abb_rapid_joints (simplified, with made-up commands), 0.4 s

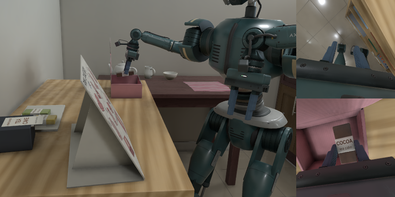R joints 110 145 -88 102 79 -91 -8, 56 -673 106, 20 -15 -97, -59 -81 0, 43. L joints 115 50 -106 138 91 -79 87, 333 158 147, 20 -1 -98, 0 -100 0, 44. Torso joints 386. Base. Camera 1057 514 405, -68 -68 -28, -72 70 3
T_ROB_R: MoveAbsJ [109.5,144.7,-88.5,101.9,78.9,-91.4,-8.4], v10, fine, tool0;
T_ROB_R: g_MoveTo 43.5;
T_ROB_L: MoveAbsJ [114.9,49.7,-106.4,138.3,91.4,-79.2,87.0], v10, fine, tool0;
T_ROB_L: g_MoveTo 44.5;
Set_torso [386.5];
Set_base [0.0,0.0,0.0];

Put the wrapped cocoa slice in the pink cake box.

T_ROB_R: MoveAbsJ [111.0,146.4,-91.0,102.0,77.3,-87.8,-9.5], v50, fine, tool0;
T_ROB_R: g_MoveTo 42.6;
T_ROB_L: MoveAbsJ [114.9,49.7,-106.4,138.2,91.4,-79.2,87.0], v10, fine, tool0;
Set_base [-0.2,-0.2,0.0];
